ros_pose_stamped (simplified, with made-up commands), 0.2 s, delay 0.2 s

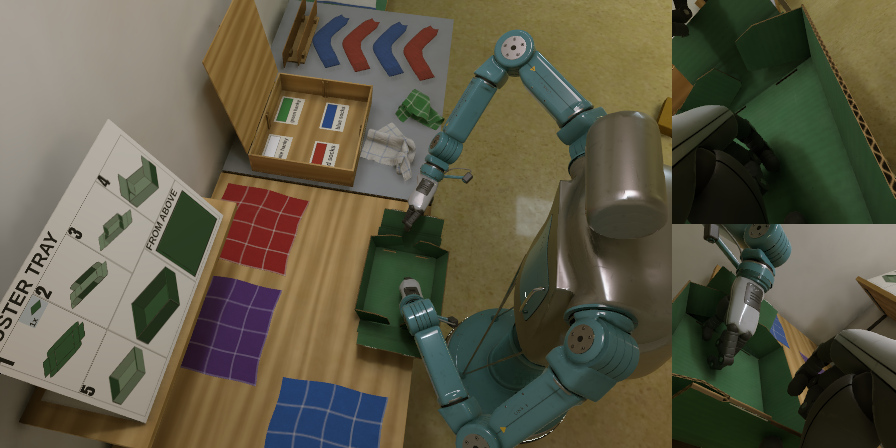R 450 -99 101, 12 34 -93, 30 88 36, 26, tips 17 19 107, 16 75 108, 6 44 74. L 415 84 -1, 1 -1 -100, -34 94 -1, 26, tips 16 -19 106, 16 -75 107, 6 -44 74. Base. Camera 467 628 1256, 13 -50 -85, -97 -25 0
right_pose: {position: {x: 0.4502, y: -0.0989, z: 0.1010}, orientation: {x: 0.161, y: 0.970, z: 0.179, w: 0.031}}
right_gripper: {position: 0.0262}
right_thumb: {thumb_x: 0.0169, thumb_y: 0.0185, thumb_z: 0.1065}
right_index: {index_x: 0.0162, index_y: 0.0755, index_z: 0.1077}
right_middle: {middle_x: 0.0063, middle_y: 0.0439, middle_z: 0.0745}
left_pose: {position: {x: 0.4146, y: 0.0841, z: -0.0014}, orientation: {x: -0.172, y: 0.985, z: -0.006, w: 0.005}}
left_gripper: {position: 0.0256}
left_thumb: {thumb_x: 0.0162, thumb_y: -0.0187, thumb_z: 0.1063}
left_index: {index_x: 0.0163, index_y: -0.0749, index_z: 0.1073}
left_middle: {middle_x: 0.0062, middle_y: -0.0437, middle_z: 0.0738}
base: {forward: 0.0000, left: 0.0000, turn_left: 0.000}

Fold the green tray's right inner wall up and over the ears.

right_pose: {position: {x: 0.4689, y: -0.0612, z: 0.1133}, orientation: {x: 0.101, y: 0.983, z: 0.152, w: 0.018}}
right_gripper: {position: 0.0256}
right_thumb: {thumb_x: 0.0159, thumb_y: 0.0195, thumb_z: 0.1055}
right_index: {index_x: 0.0160, index_y: 0.0756, index_z: 0.1077}
right_middle: {middle_x: 0.0063, middle_y: 0.0439, middle_z: 0.0741}
left_pose: {position: {x: 0.4142, y: 0.0854, z: -0.0125}, orientation: {x: -0.171, y: 0.985, z: -0.001, w: 0.001}}
left_gripper: {position: 0.0306}
left_thumb: {thumb_x: 0.0153, thumb_y: -0.0175, thumb_z: 0.1083}
left_index: {index_x: 0.0144, index_y: -0.0827, index_z: 0.1104}
left_middle: {middle_x: 0.0061, middle_y: -0.0437, middle_z: 0.0742}
base: {forward: 0.0001, left: 0.0000, turn_left: 0.000}
